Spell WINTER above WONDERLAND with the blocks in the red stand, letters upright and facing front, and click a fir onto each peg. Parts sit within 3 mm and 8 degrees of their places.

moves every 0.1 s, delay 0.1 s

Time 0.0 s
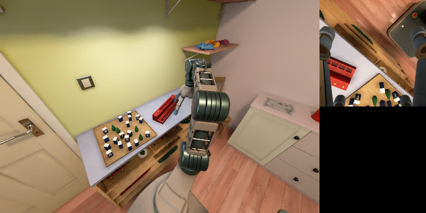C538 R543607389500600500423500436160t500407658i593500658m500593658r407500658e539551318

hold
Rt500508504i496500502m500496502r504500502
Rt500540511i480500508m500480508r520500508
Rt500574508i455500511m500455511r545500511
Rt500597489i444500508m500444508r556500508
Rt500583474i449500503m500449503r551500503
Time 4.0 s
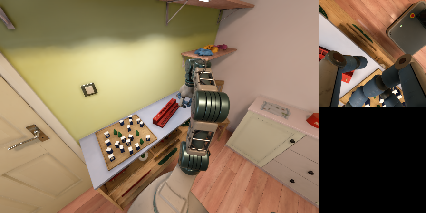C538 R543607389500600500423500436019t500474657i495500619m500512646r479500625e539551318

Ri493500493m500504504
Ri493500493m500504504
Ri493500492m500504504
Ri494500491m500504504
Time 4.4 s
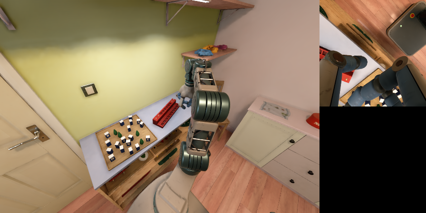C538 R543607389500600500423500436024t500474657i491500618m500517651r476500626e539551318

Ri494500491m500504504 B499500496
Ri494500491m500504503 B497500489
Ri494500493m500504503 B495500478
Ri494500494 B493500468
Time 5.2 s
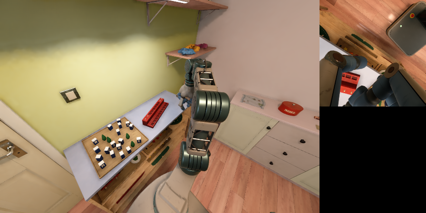C538 R543607389500600500423500436031t500474657i479500602m500524657r479500625e537551319

R501500500 B484501435
B483501429
B482501425
B482501423
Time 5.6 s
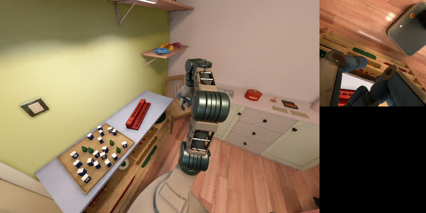C538 R543607389500600500423500436031t500474657i477500598m500524657r479500625e536551319

B482501422
B482502421
B481502422
B482501425
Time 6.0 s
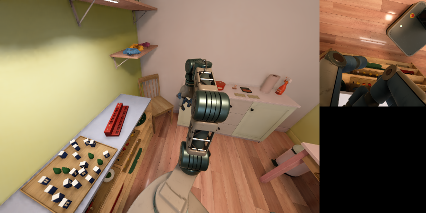C538 R543607389500600500423500436031t500474657i477500598m500524657r479500625e536551319

B483501430
B484501432
B485501437
B487501444
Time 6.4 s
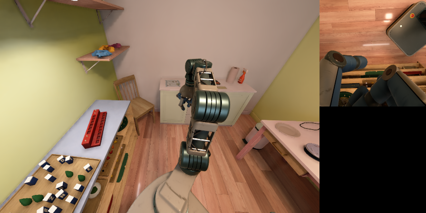C538 R543607389500600500423500436031t500474657i477500598m500524657r479500625e537551319

R499500500 B489501452
B490501460
B492501468
R499499500 B495501477
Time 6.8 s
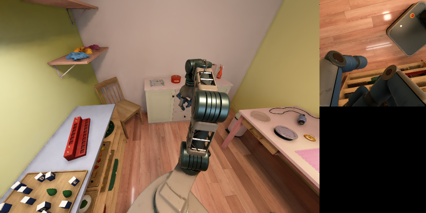C538 R543607389500600500423500436031t500474657i477500598m500524657r479500625e538551318

B497501487
R498499501 B500501495
B508500494
B519500486
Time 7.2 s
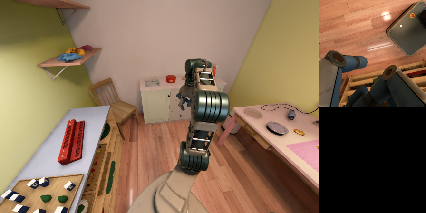C538 R543607389500600500423500436031t500474657i477500598m500524657r479500625e538551319

B532500475
B543499466
R500501501 B551498459
B557498456
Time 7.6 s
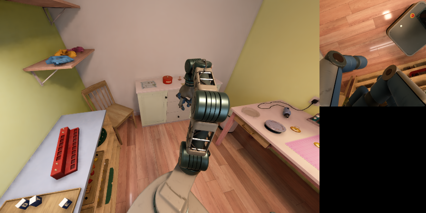C538 R543607389500600500423500436031t500474657i477500598m500524657r479500625e540551316

B560497455
B561497454
B559497457
B554498462
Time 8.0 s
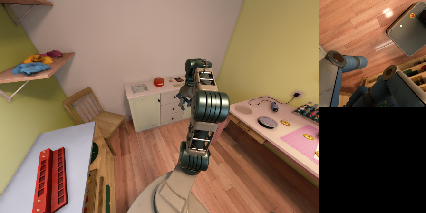C538 R543607389500600500423500436031t500474657i477500598m500524657r479500625e539551318

B546498467
B536498474
B524499483
R500499499 B511499495
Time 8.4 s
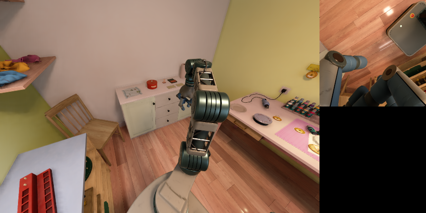C538 R543607389500600500423500436031t500474657i477500598m500524657r479500625e539551317

hold
hold
hold
hold
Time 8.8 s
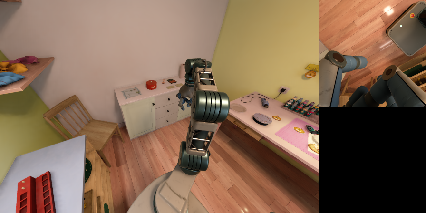C538 R543607389500600500423500436031t500474657i477500598m500524657r479500625e538551318

hold
hold
B500500501
B501500505
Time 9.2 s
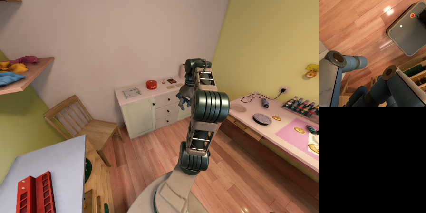C538 R543607389500600500423500436031t500474657i477500598m500524657r479500625e538551318

B503500512
B504500521
B506500529
R499499500 B507500536
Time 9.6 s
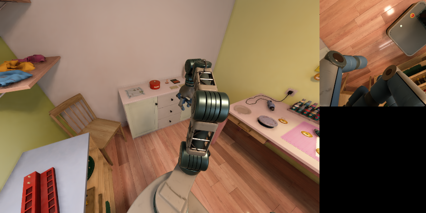C538 R543607389500600500423500436031t500474657i477500598m500524657r479500625e539551318

B509500542
R499500500 B510500549
B511501555
B512501561
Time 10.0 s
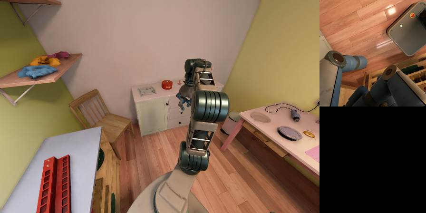C538 R543607389500600500423500436031t500474657i477500598m500524657r479500625e538551318

R499499500 B514501565
B515501569
B516501574
B516501577
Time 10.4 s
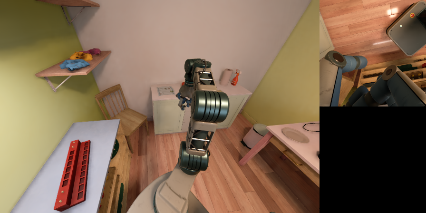C538 R542607389500600500423500436031t500474657i477500598m500524657r479500625e538551318

R499500500 B516501580
B517501582
B517502583
B517502583
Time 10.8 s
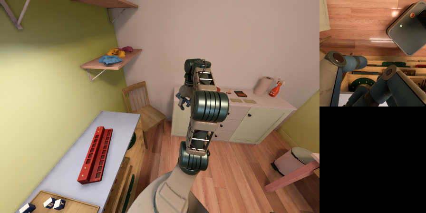C538 R542607389500600500423500436031t500474657i477500598m500524657r479500625e540551317

B517502582
B517502580
B517502578
B516501575
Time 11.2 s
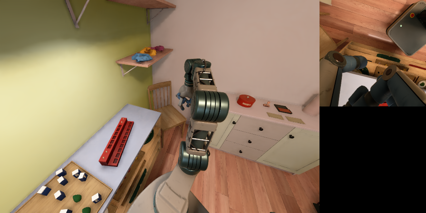C538 R542607389500600500423500436031t500474657i477500598m500524657r479500625e540551317

B515501571
B515501568
B514501564
R500500500 B512501559
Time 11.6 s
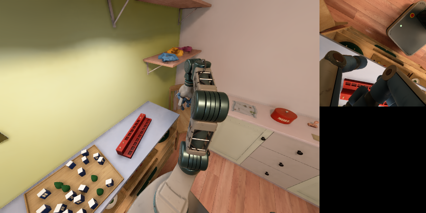C538 R542607389500600500423500436031t500474657i477500598m500524657r479500625e538551318

B511501553
B510501546
B509501540
R501500500 B507501533
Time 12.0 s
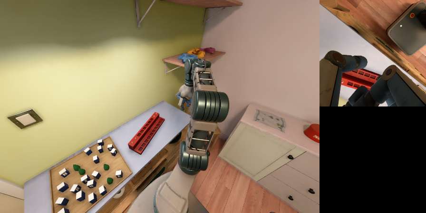C538 R542607389500600500423500436031t500474657i477500598m500524657r479500625e539551317

B505501526
B504501519
B503501512
R501501500
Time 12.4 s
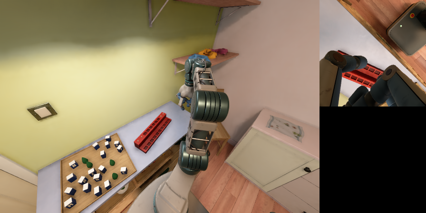C538 R543607389500600500423500436031t500474657i477500598m500524657r479500625e538551318

hold
R501500499
hold
hold
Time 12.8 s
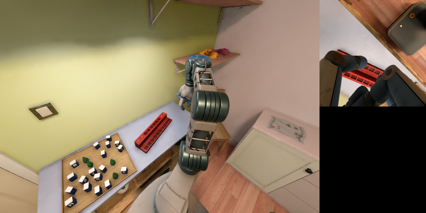C538 R543607389500600500423500436031t500474657i477500598m500524657r479500625e538551318

hold
R494500498500501500500 B500500500
R485500496500503500500e487499495
R468499490500507500500e476499489
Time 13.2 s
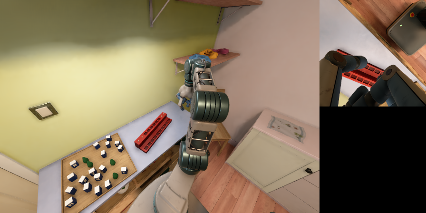C538 R541607388500600500422500437031t500474657i477500598m500524657r479500625e538551318

R451499485500511500500e474500484
R441499482500513500500e473502481
R439500481500514500500e473503483
R437501481499514500500e479503486
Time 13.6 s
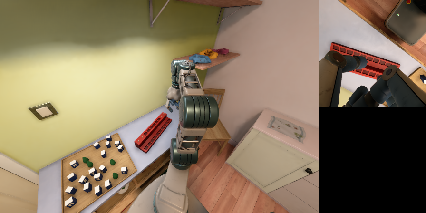C538 R517607381500600501412500453031t500474657i477500598m500524657r479500625e525551310

R437501481499514500500
R437502481499514500500
R437501481500514500500
R437500481500514500500
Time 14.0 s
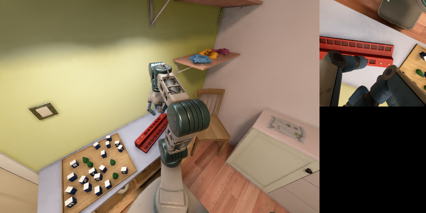C538 R494607374500600500405500470031t500474657i477500598m500524657r479500625e519552307

R437499480500514500500e477500502
R437498480500514500500e474499503
R437498481500514500500e472498505
R438498481500515500500e470498506
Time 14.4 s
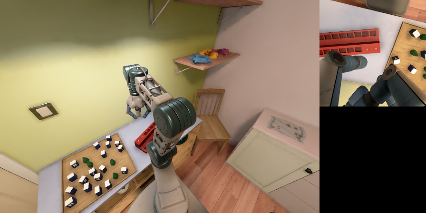C538 R467608365500600500400500490031t500474657i477500598m500524657r479500625e511552307

R438498481500515500500e467497506
R437498480500514500500e464497506
R437498481500514500500
R438500481501514501500
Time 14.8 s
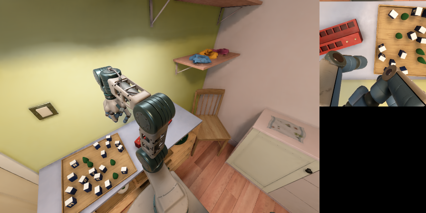C538 R440608357501600499401501512031t500474657i477500598m500524657r479500625e496551310

R438504481501514501500
R438517480500514500500
R437533481500514501500
R437546482500514501500
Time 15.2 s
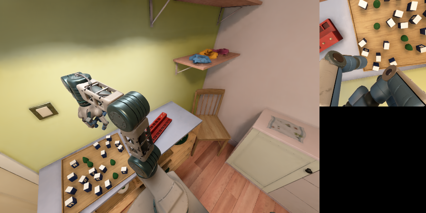C538 R410615348501600500406501535031t500474657i477500598m500524657r479500625e473552313

R438553481500514501500
R437556481500514501500
R438557482500514502500
R438557482500514502500
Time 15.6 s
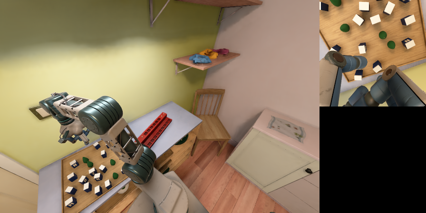C538 R387635340502600500414502551031t500474657i477500598m500524657r479500625e455556314

R439556482501513502500
R447555485501512502500
R458550488500509502500
R473535494500506501500
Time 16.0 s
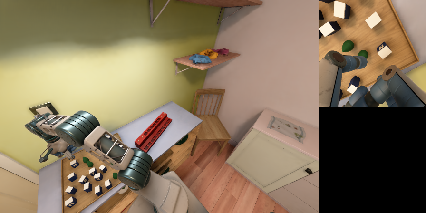C538 R363659333501600500425501567031t500474657i477500598m500524657r479500625e431571312

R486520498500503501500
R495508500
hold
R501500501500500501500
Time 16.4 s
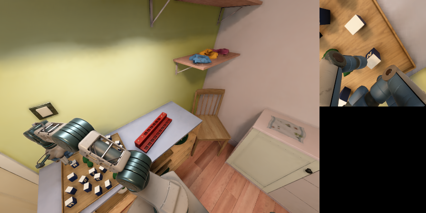C538 R357667331501600500428501569031t500474657i477500598m500524657r479500625e422580312

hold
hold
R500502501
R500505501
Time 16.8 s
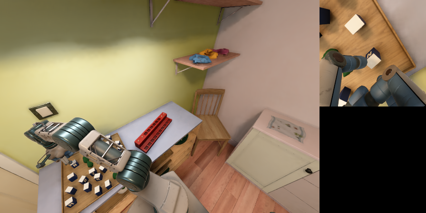C538 R357667331500600500428500570031t500474657i477500598m500524657r479500625e423579312

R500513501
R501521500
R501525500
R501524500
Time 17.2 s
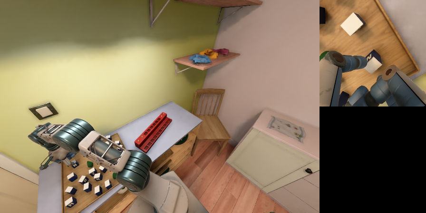C538 R358675332500600500428500570031t500474657i477500598m500524657r479500625e421582313

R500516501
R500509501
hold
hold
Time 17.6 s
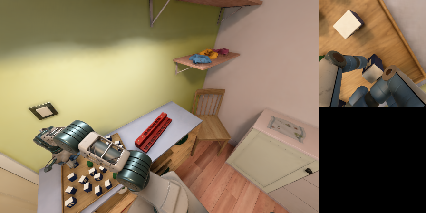C538 R358680332500600500428500570031t500474657i477500598m500524657r479500625e420584313

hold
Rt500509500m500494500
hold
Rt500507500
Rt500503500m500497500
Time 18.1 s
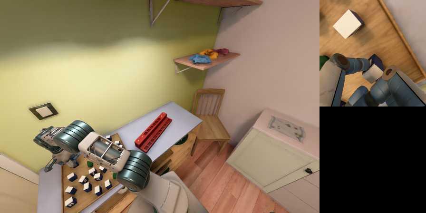C538 R358679332500600500428500570021t500480658i477500598m500520658r479500625e420584313

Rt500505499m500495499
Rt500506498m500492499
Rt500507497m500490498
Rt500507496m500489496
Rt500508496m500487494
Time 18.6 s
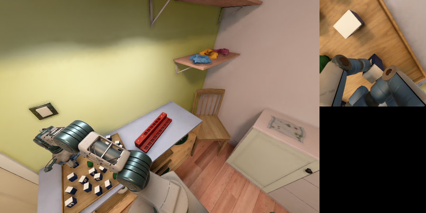C538 R357679332500600500428500570019t500481658i477500598m500520659r479500625e420584313

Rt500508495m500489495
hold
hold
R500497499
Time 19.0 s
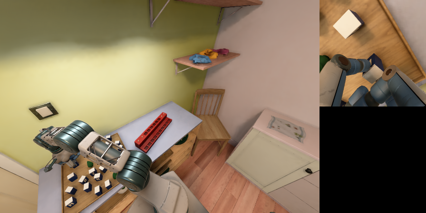C538 R357679332500600500428500570019t500482657i477500598m500520659r479500625e420584313

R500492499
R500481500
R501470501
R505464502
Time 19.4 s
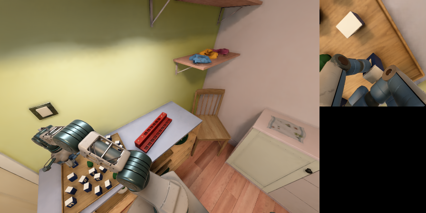C538 R358674332500600500428500569019t500482657i477500598m500520659r479500625e422581313

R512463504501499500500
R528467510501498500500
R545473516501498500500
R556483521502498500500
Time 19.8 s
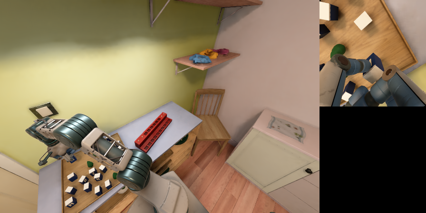C538 R366659335499600501427499568019t500482657i477500598m500520659r479500625e434568313

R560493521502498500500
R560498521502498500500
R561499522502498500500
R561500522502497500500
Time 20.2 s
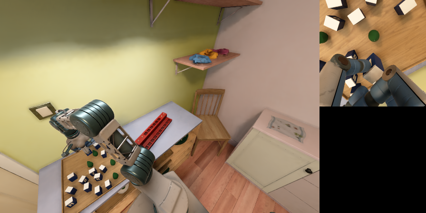C538 R387656343498600504425496566019t500482657i477500598m500520659r479500625e448559315

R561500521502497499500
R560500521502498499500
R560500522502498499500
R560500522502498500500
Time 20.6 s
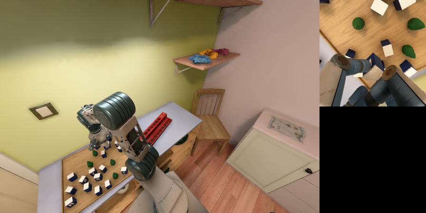C538 R416656353497600508422493563019t500482657i477500598m500520659r479500625e472552316

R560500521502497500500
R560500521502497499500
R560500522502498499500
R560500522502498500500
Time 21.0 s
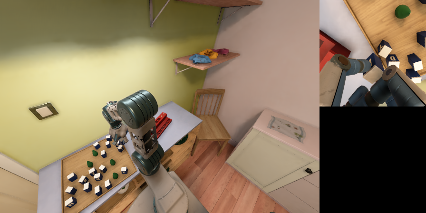C538 R439656361496599510420491559019t500482657i477500598m500520659r479500625e485551315

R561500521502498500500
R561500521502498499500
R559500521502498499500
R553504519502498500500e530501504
